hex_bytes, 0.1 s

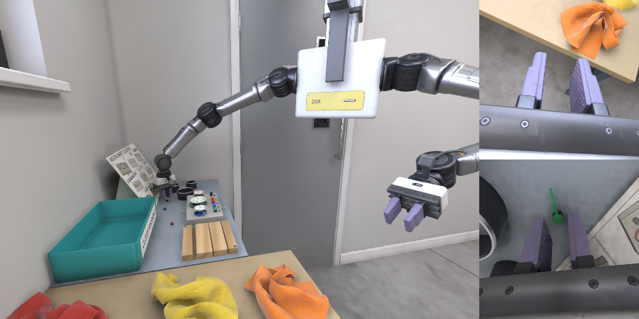R -374 413 1018, 0 100 0, -66 0 -75, 21. L 349 237 437, -75 50 -43, -50 0 86, 29. Base. Camera 1292, 0 22 98, 100 1 0

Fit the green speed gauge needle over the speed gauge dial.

7FF80282880080A80CC81800800800800800800B1E800800800
